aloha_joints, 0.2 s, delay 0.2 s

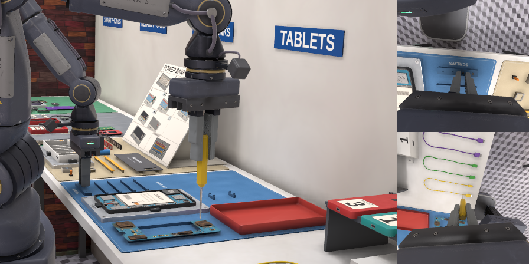R joints 41 -2 22 94 -18 82 -123, 348 -402 1075, 0 0 -100, -96 -27 0, 15. L joints -16 12 -13 134 -29 39 27, 307 210 874, 0 0 -100, -1 100 0, 10. Torso joints 471. Base. Camera -86 -1355 1301, 40 90 -18, 92 -40 4
[-0.275, 0.211, -0.219, 2.331, -0.498, 0.688, 0.469, 0.09, 0.708, -0.037, 0.381, 1.635, -0.322, 1.428, -2.143, 0.14, 0.471, 0.000, 0.000, 0.000]

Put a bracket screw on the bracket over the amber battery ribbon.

[-0.277, 0.219, -0.220, 2.335, -0.505, 0.678, 0.476, 0.07, 0.708, -0.037, 0.381, 1.634, -0.322, 1.429, -2.143, 0.00, 0.471, 0.000, 0.000, 0.000]
